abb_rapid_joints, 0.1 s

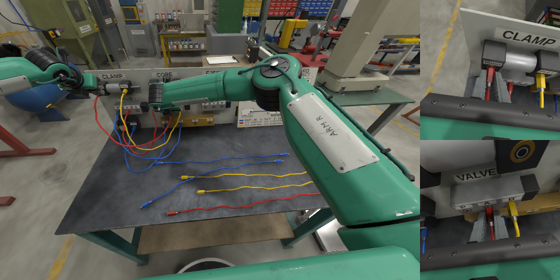R joints 103 -6 -115 66 -113 60 -96, 775 118 959, 70 -1 -72, -1 -100 1, 15. L joints 118 54 -118 87 -100 48 -141, 777 404 1064, 70 -1 -71, -1 -100 0, 15. Torso joints 569. Base. Head -6 44. Camera 133 -6 1364, 71 -7 -70, -10 -100 0
T_ROB_R: MoveAbsJ [103.5,-5.5,-115.3,65.6,-112.7,60.3,-95.7], vmax, fine, tool0;
T_ROB_R: g_MoveTo 14.6;
T_ROB_L: MoveAbsJ [117.6,54.0,-118.2,87.1,-100.3,47.6,-141.1], vmax, fine, tool0;
T_ROB_L: g_MoveTo 14.6;
Set_torso [568.7];
Set_base [0.0,0.0,0.0];
Set_head [-5.7,44.0];

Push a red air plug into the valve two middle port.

T_ROB_R: MoveAbsJ [102.6,-6.1,-115.4,62.8,-113.0,59.0,-97.3], vmax, fine, tool0;
T_ROB_R: g_MoveTo 0.0;
T_ROB_L: MoveAbsJ [116.5,52.6,-118.0,84.6,-99.9,46.4,-141.8], vmax, fine, tool0;
T_ROB_L: g_MoveTo 0.0;
Set_base [-0.3,0.0,0.0];
